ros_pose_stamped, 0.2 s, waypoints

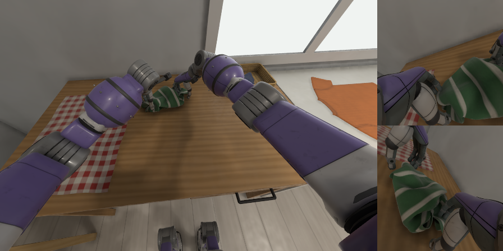R 697 -31 821, 0 0 -100, 61 79 0, 54, tips 15 12 124, 21 81 126, 4 82 125, -13 82 122. L 613 135 852, 0 0 -100, -82 -57 0, 54, tips 15 -12 124, 21 -81 125, 4 -82 125, -13 -82 122. Base. Head -6 54. Camera 172 -8 1260, 59 -6 -81, -10 -99 0
right_pose: {position: {x: 0.6971, y: -0.0313, z: 0.8206}, orientation: {x: -0.325, y: -0.946, z: -0.001, w: 0.000}}
right_gripper: {position: 0.0540}
right_thumb: {thumb_x: 0.0148, thumb_y: 0.0124, thumb_z: 0.1240}
right_index: {index_x: 0.0209, index_y: 0.0811, index_z: 0.1256}
right_middle: {middle_x: 0.0042, middle_y: 0.0817, middle_z: 0.1252}
right_ring: {ring_x: -0.0126, ring_y: 0.0822, ring_z: 0.1220}
left_pose: {position: {x: 0.6125, y: 0.1347, z: 0.8522}, orientation: {x: -0.886, y: 0.463, z: 0.000, w: 0.000}}
left_gripper: {position: 0.0541}
left_thumb: {thumb_x: 0.0151, thumb_y: -0.0123, thumb_z: 0.1244}
left_index: {index_x: 0.0207, index_y: -0.0812, index_z: 0.1252}
left_middle: {middle_x: 0.0035, middle_y: -0.0816, middle_z: 0.1255}
left_ring: {ring_x: -0.0125, ring_y: -0.0819, ring_z: 0.1217}
base: {forward: 0.0000, left: 0.0000, turn_left: 0.000}
head: {pan: -0.105, tilt: 0.942}

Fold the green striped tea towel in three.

right_pose: {position: {x: 0.6973, y: -0.0312, z: 0.8175}, orientation: {x: -0.326, y: -0.946, z: 0.000, w: 0.000}}
right_gripper: {position: 0.0542}
right_thumb: {thumb_x: 0.0149, thumb_y: 0.0122, thumb_z: 0.1240}
right_index: {index_x: 0.0209, index_y: 0.0813, index_z: 0.1256}
right_middle: {middle_x: 0.0042, middle_y: 0.0820, middle_z: 0.1252}
right_ring: {ring_x: -0.0126, ring_y: 0.0825, ring_z: 0.1220}
left_pose: {position: {x: 0.6122, y: 0.1346, z: 0.8501}, orientation: {x: -0.886, y: 0.463, z: -0.001, w: 0.000}}
left_thumb: {thumb_x: 0.0151, thumb_y: -0.0130, thumb_z: 0.1236}
left_index: {index_x: 0.0207, index_y: -0.0814, index_z: 0.1252}
left_middle: {middle_x: 0.0036, middle_y: -0.0817, middle_z: 0.1255}
left_ring: {ring_x: -0.0125, ring_y: -0.0821, ring_z: 0.1217}
base: {forward: 0.0000, left: -0.0002, turn_left: 0.000}
head: {pan: -0.106, tilt: 0.942}
